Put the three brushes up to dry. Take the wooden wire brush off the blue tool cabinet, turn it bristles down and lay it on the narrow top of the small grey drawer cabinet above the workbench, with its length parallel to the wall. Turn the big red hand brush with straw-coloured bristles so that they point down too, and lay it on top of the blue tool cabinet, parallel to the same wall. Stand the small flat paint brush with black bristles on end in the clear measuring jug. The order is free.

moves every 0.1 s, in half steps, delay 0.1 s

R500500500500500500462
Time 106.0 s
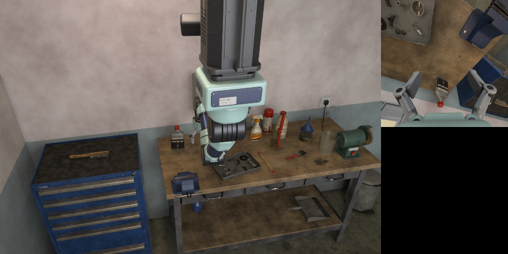C532 R510732591494599509423501436096e523702514

R490500492503492505500
R475502481510480510500
R462504470516468516500
R453502465521456522500
R450498460523448525500
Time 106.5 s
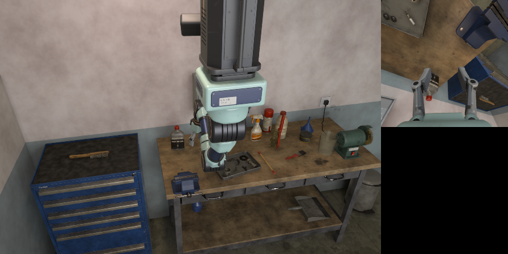C532 R504732586483597516436502423058e523706509

R448496454524442524500
R445492446526438523500
R443488440525438522500
R443486437523440518500
R448484436519444516500
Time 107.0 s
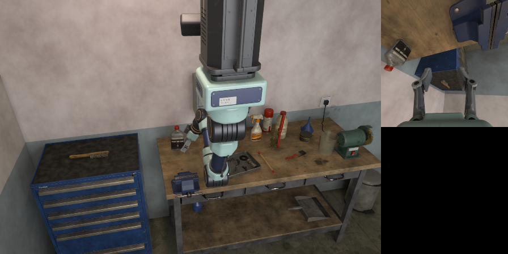C532 R489730572453586520485514402058e525714494

R456484441514454512500
R463486448507466510500
R477490465502480506500
R490496485
R498500497
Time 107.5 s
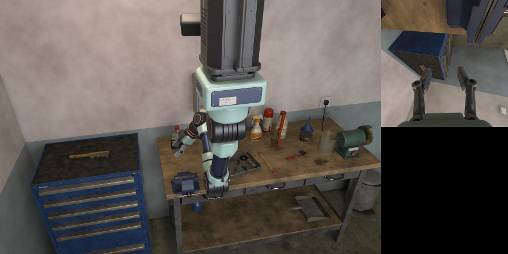C532 R479726559441580511515524404058e525716486

hold
hold
B500498500
B502494500
B504488500
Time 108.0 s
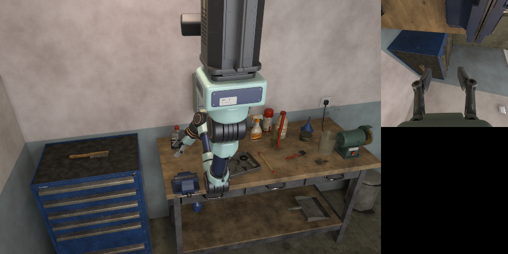C532 R480726559441580510515523404058e525716486

B506482500
B507476500
B509470499
B510465499
B512461500
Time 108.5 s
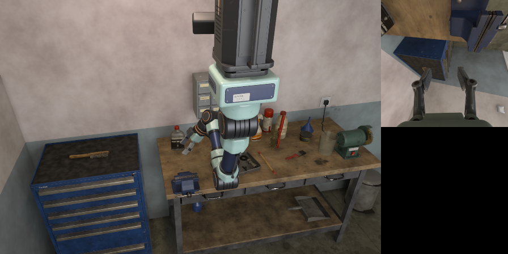C532 R491726565441580511515523404058e535716492

B514455500
B515451499
B516447499
B517444499
B518440500
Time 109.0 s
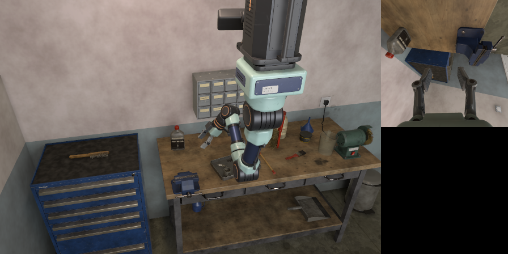C532 R516726578441580511514523404058e559716504

B518437500
B519434499
B520432499
B521431499
B521431499
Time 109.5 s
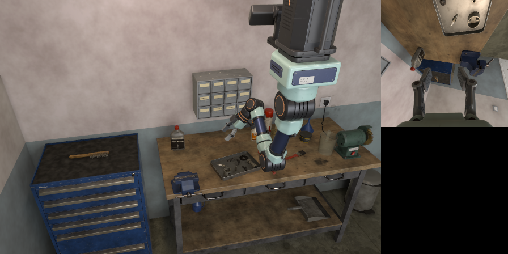C532 R550726595441580511514523404058e591716520

B521431499
B521431499
B520432499
B521432499
B520435499
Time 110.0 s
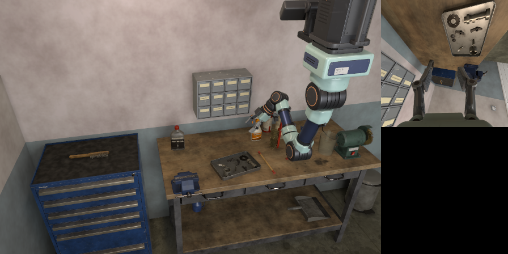C532 R586727613441580511514523404058e627716539

B519437500
B518440500
B517442499
B516447499
B515450499
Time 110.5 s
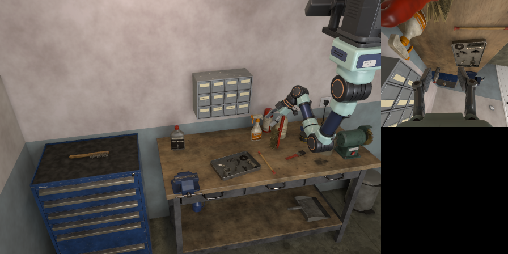C532 R617726629441580511514523404058e659716555

B514455500
B512459500
B510465500
R499500498 B509470499
B508476499
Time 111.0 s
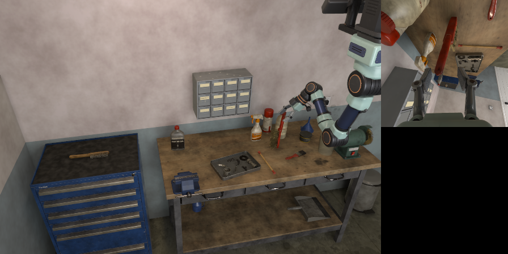C532 R638726640441580511514523404058e681716566

B506482500
B504488500
B502493500
hold
hold
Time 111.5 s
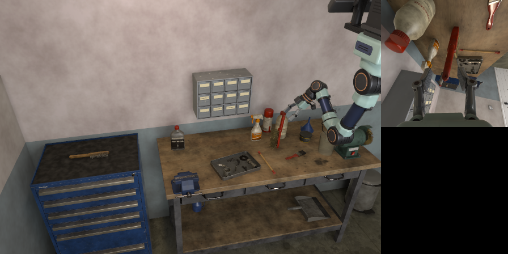C532 R645726643441580511513523404058e690716570

hold
hold
R499520498491502509500
R499540496482504515500
R498546494475506517500
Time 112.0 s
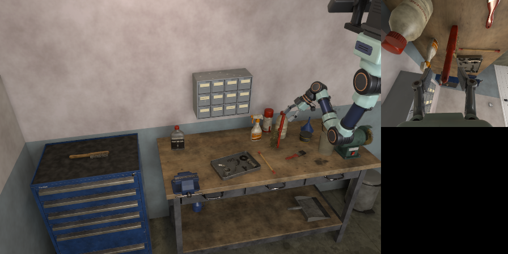C532 R645730643438578508512519403058e690716570

R492542496474506516500
R485540496478504511500
R478536496483502507500
R473534497
R474528498
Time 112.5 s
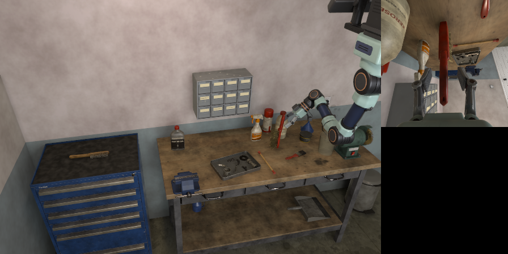C532 R641741642430571495507500400058e691716570

R479522498500500500500
R484516499
R492508499
hold
hold
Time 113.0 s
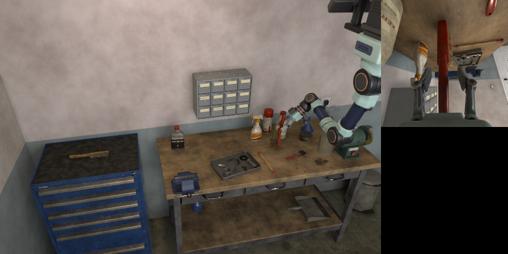C532 R636745641430571495507500400058e690716570

hold
R500500500500500500460
R500500500500500500460
R500500500500500500460
R500500500500500500460
R500500500500500500464
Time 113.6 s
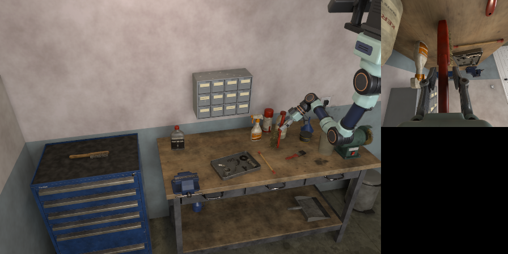C532 R636745641430571495507500400030e690716570

hold
hold
hold
hold
hold
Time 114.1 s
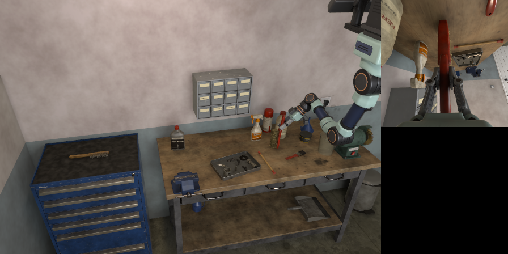C532 R636745641430571495507500400019e690716570

R500482500
R499464498
R491452494508490501500
R478448483520476503500
R463444472527466503500
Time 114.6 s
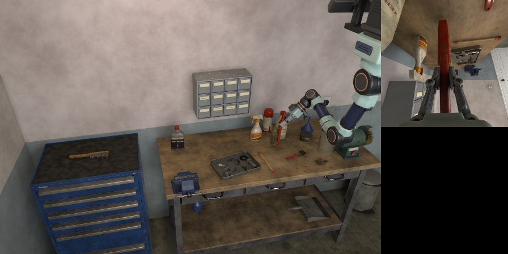C532 R635737640430571495512505401019e689716570

R449442462531462503500
R435444453535456505500
R427448449536452506500
R422452448539450507500
R419454447542448507500
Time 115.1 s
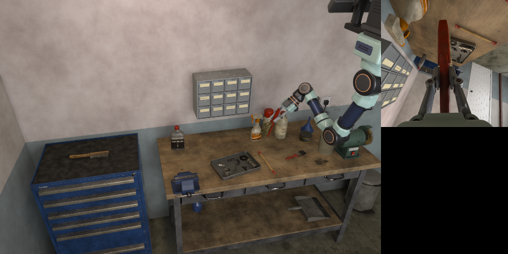C532 R619723628431572490548536420019e684716570

R416460447541446510500
R417466451541448510500
R414466451543446509500
R417470451543446509500
R416474454544446511500
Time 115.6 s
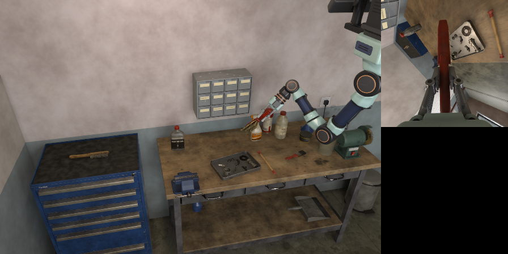C532 R595713614432572485573563473019e674714572

R415476455545446512500
R413478456548446513500
R414478458548446513500
R415480459548446513500
R415480462548444513500
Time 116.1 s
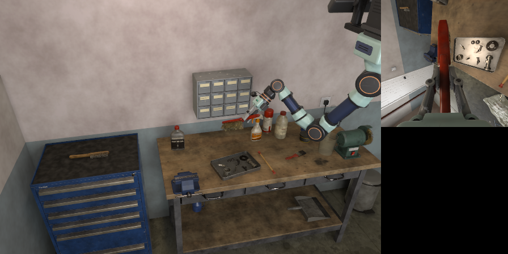C532 R572707601434573482563567539019e661709572

R417480463548446513500
R414478465551448513500
R413478463552448515500
R413476466549450514500
R417474468545454512500
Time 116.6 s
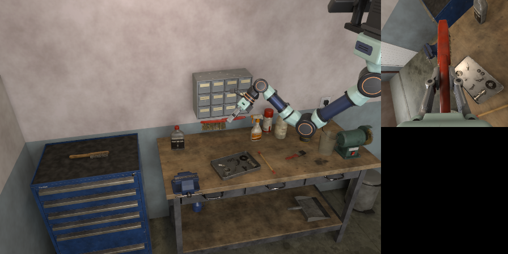C532 R549702591435574482523541588019e645701571

R420472470540460511500
R438478478529472509500
R451482483520482508500
R471488491
R492494499
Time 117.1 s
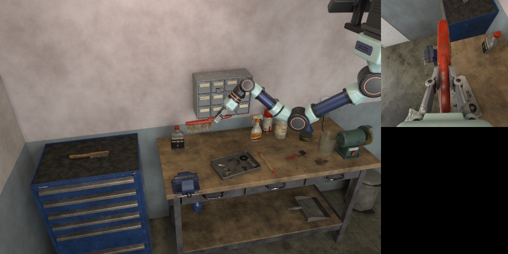C532 R531696583435575484493515599019e632691569

R500498503500500503500
hold
hold
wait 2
B500502500
B501506500
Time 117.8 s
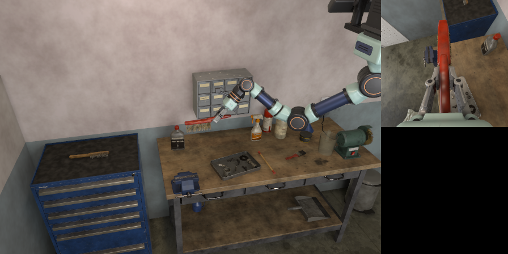C532 R531696584435574484493514599019e631690569

B502512500
B504518500
B505525500
B506531500
B507537500
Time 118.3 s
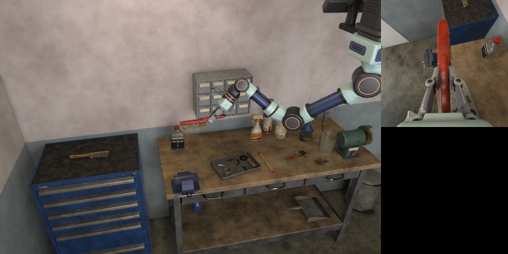C532 R523696584435574485493514599019e624690569

B508542501
B508547501
B509552500
B511556500
B511559500
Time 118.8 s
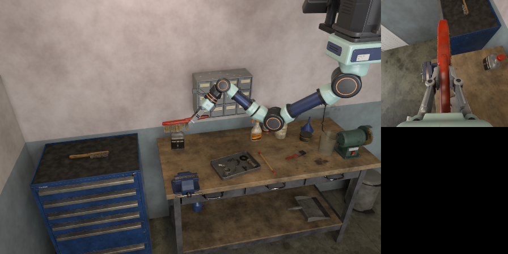C532 R499696584435574484493514599019e599690569

B512563501
B512565501
B512567500
B513568500
B514572500
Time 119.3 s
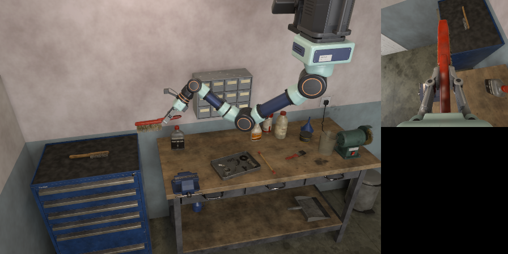C532 R463696584435574484493514599019e564690569

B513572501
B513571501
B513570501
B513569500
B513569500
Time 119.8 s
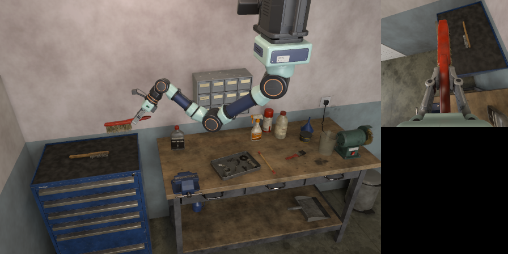C532 R424696584435574484492514599019e524690570

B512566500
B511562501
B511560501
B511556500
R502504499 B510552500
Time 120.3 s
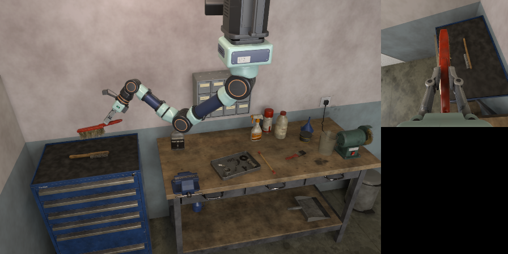C532 R387696584434574484492514599002e488690570

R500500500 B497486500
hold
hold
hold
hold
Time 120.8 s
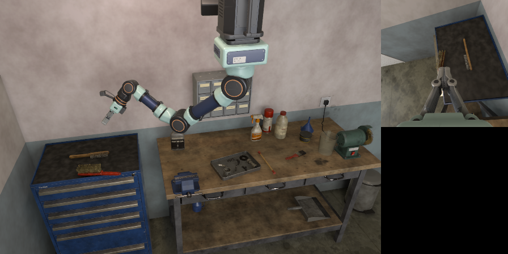C532 R386696584434574484492514599000e487690570

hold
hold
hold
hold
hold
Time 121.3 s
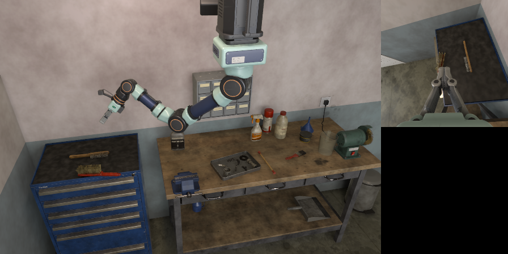C532 R385696584435574484492514599000e486690570

hold
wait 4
R509496509511504495540
R516492516523508491540
R519488521532510487540
R522488524542512483535
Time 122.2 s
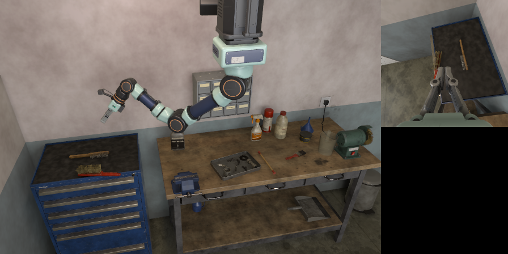C532 R386695586437577492495506600008e485690568

R521488522545514481500
R522488521547516479500
R523488523548518481500
R521488522548518481500
R521488522548518481500
